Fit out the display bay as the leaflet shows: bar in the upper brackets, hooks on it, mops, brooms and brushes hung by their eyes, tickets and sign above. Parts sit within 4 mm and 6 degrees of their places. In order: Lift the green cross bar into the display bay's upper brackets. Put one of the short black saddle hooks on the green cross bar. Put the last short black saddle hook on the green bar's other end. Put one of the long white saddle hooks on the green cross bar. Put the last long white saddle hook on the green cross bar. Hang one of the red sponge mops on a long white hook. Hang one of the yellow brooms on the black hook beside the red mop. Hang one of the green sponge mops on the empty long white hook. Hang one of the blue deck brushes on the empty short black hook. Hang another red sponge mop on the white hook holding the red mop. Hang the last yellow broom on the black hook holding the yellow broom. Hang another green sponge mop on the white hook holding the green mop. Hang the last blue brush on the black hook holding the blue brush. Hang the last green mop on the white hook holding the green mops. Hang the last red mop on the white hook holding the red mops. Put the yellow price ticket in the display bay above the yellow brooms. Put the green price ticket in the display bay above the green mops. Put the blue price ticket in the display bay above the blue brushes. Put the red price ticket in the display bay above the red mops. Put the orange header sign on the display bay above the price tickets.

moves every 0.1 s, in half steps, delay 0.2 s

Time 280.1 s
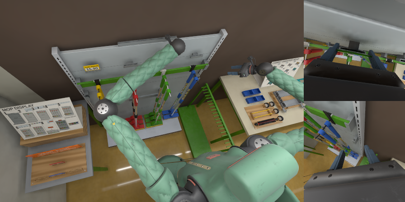C566 R670725418443570543560500580060e784682298 L544702425489588547598500522089e459678313

L496484498498500510500
L498474495498500514500
L500468491499500513500
L501476492499500508500
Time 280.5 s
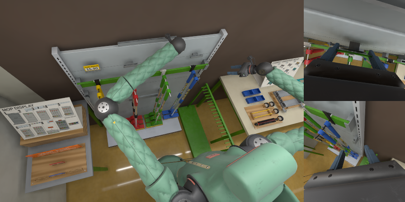C566 R670725418443570543560500580060e784682298 L543702426487589545598504522089e461677314

L501486494
L499496497499500502500
hold
hold
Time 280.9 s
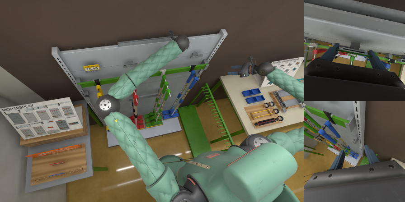C566 R671725417443570543560500580060e785681297 L543697425481588544597510522089e463672315

hold
L501496494
hold
hold
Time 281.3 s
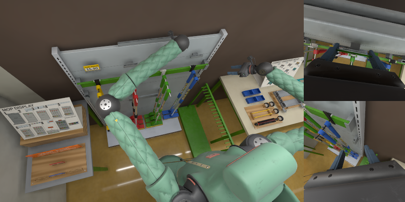C566 R670725418443570543560500580060e785681298 L543698425481588543597510522089e463672315

hold
hold
hold
L499498497
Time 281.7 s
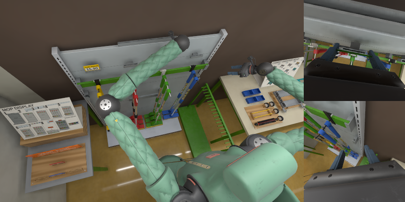C566 R670725418443570543560500580060e785681297 L543697425481588543597511522089e463672315

hold
hold
hold
L498498495
L498500495501500498500
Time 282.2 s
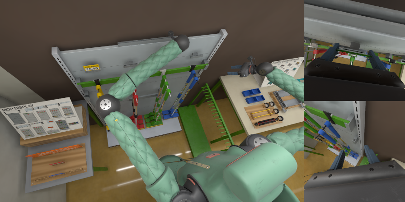C566 R670725418443570543560500580060e785681297 L543698425481588543597511522089e463672315

L498506495
L498510495
L500512496
L500510496
L500508496
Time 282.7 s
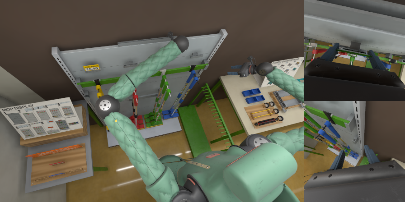C566 R670725418443570543560500580060e785681297 L543699425481588544597510522089e462673315

L500506496
L503506497
L505508498500500500500
L505512498502500496500e507508508
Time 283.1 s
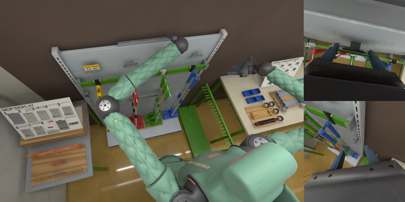C566 R670725418443570543560500580060e785681297 L543701425481588544597509522089e462675315

L501516498501500492500e502518505
L496522498500500491500e496526500
L495524498499500493500
L495526498500500496500
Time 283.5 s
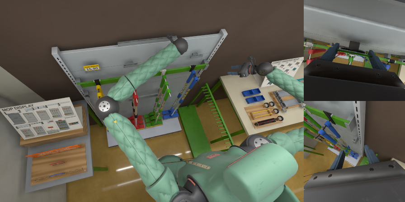C566 R670725418443570543560500580060e784681298 L544702425485588546597505522089e461675314

L496528498498500499500
L496528498
hold
hold
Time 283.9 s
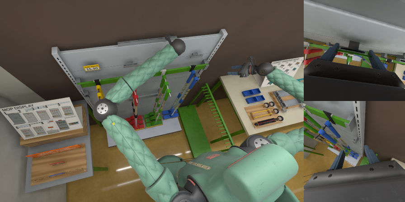C566 R671725417443570543560500580060e784681298 L544702424489587547597500522089e459678313

hold
hold
L496518498
L496506498
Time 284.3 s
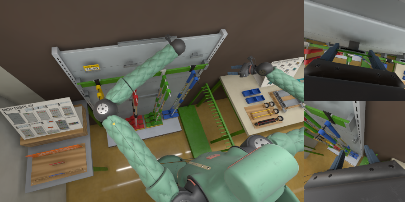C566 R671725418443570543560500580060e784681298 L544702424489588547597500522089e459678313

L496494498496500505500
L496484498498500510500
L498474495499500513500
L500470491497500512500
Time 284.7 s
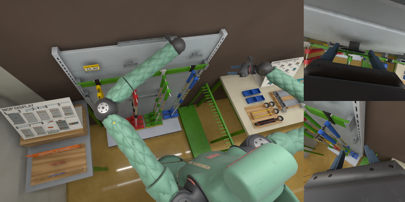C566 R670725418443570543560500580060e784682298 L543702425488588545597502522089e460678313

L502478490499500508500
L501486494
hold
hold
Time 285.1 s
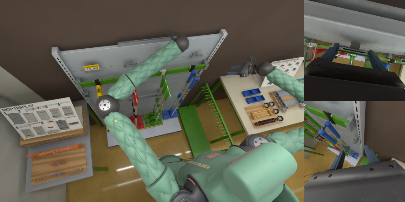C566 R671725417443570543560500580060e785681297 L543697424481588544597510522089e462672315

hold
hold
hold
hold
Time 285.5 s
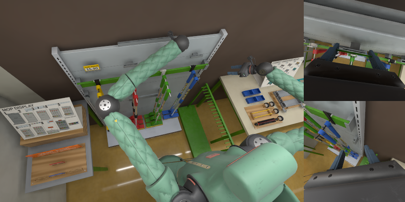C566 R670725418443570543560500580060e785681298 L543698425481588544597509522089e462672315

hold
hold
L499506497499500502500
L499514497
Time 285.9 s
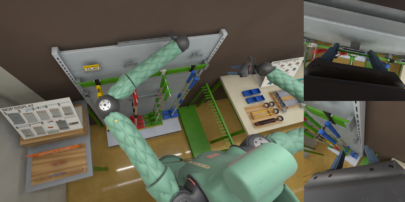C566 R670725418443570543560500580060e785681297 L543697425481588544597509522089e462672315

L500516496
L500510496
L500506496
L500506496
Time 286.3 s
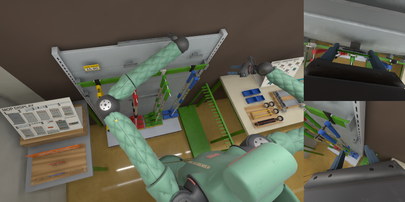C566 R670725418443570543560500580060e785681298 L543701425481588544597510522089e463673315

R500496496 L503506497
L506506496498502499500
L504508495500502496500
L501508494500502491500e499516502
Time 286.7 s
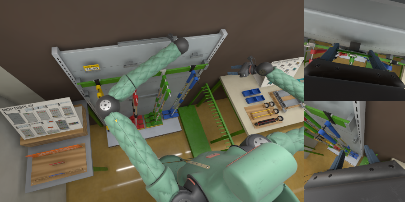C566 R670725418443570543560500580060e785681297 L544702425481588544597510522089e463675315

L495508491500500489500
L495508491502500490500
L495510491501500492500
L497508492499500493500
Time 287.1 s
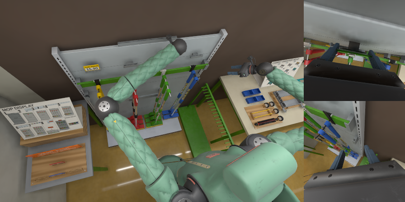C566 R670725418443570543560500580060e785681297 L544705425486588546597504522089e460678314

L499504493
hold
hold
L501500494498500499513
